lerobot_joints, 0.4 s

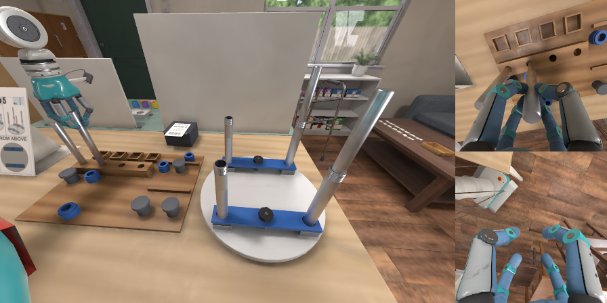R joints 60 107 -45 130 -67 90 -48, 296 -400 1186, 0 0 -100, 1 -100 0, 47, tips 0 -30 123, 29 0 123, 0 30 123, -30 0 123. L joints 36 111 -76 101 -74 49 -36, 264 629 977, 0 1 -100, 85 -52 0, 13, tips 0 15 122, 14 0 123, 0 -11 122, -12 0 122. Torso joints 562. Base. Head 32 36. Camera 150 47 1172, 69 43 -59, 53 -85 0
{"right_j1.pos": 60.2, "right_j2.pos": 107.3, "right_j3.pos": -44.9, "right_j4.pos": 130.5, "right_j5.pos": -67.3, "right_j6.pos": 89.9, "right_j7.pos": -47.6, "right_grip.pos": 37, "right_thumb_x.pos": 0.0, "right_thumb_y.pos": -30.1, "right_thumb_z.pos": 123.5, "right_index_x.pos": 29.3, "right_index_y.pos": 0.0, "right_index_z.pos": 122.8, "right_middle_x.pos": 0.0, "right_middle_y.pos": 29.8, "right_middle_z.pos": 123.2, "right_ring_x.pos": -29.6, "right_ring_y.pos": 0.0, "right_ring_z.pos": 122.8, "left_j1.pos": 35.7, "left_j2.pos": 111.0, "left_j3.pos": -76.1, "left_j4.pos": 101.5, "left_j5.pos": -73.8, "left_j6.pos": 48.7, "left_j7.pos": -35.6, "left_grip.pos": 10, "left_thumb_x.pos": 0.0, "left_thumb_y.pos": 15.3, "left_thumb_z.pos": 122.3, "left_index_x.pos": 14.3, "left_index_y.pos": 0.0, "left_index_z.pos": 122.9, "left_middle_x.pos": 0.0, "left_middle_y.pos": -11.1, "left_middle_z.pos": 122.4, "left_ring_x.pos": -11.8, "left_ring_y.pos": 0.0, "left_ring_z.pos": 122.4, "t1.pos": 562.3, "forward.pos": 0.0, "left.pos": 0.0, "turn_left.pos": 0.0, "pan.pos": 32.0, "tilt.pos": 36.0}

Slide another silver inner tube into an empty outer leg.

{"right_j1.pos": 60.1, "right_j2.pos": 107.3, "right_j3.pos": -44.9, "right_j4.pos": 130.5, "right_j5.pos": -67.3, "right_j6.pos": 89.9, "right_j7.pos": -47.6, "right_grip.pos": 37, "right_thumb_x.pos": 0.0, "right_thumb_y.pos": -30.1, "right_thumb_z.pos": 123.5, "right_index_x.pos": 29.4, "right_index_y.pos": 0.0, "right_index_z.pos": 122.8, "right_middle_x.pos": 0.0, "right_middle_y.pos": 29.4, "right_middle_z.pos": 123.1, "right_ring_x.pos": -29.7, "right_ring_y.pos": 0.0, "right_ring_z.pos": 122.7, "left_j1.pos": 39.5, "left_j2.pos": 116.1, "left_j3.pos": -68.3, "left_j4.pos": 117.2, "left_j5.pos": -78.7, "left_j6.pos": 56.4, "left_j7.pos": -19.8, "left_grip.pos": 0, "left_thumb_x.pos": 0.0, "left_thumb_y.pos": -3.0, "left_thumb_z.pos": 111.1, "left_index_x.pos": -13.1, "left_index_y.pos": 0.0, "left_index_z.pos": 103.8, "left_middle_x.pos": 0.0, "left_middle_y.pos": 14.7, "left_middle_z.pos": 103.5, "left_ring_x.pos": 14.4, "left_ring_y.pos": 0.0, "left_ring_z.pos": 103.7, "t1.pos": 562.3, "forward.pos": 0.0, "left.pos": 0.0, "turn_left.pos": 0.0, "pan.pos": 32.0, "tilt.pos": 36.0}
